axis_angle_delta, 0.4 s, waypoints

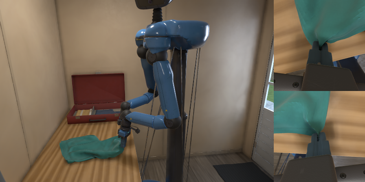R 278 -91 93, 15 0 -99, 26 -96 4, 2. L 278 75 92, 15 0 -99, -50 -86 -7, 4. Base. Camera 297 1166 785, -11 -96 -27, -99 12 -2

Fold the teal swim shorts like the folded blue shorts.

right position: -0.2 -0.1 -0.3; rotation: 0.76 0.06 0.64 0.1; gripper: 0.0
left position: -0.1 0.0 -0.2; rotation: -0.70 0.69 0.17 0.1; gripper: 0.0
base: 0.0 0.0 0.0
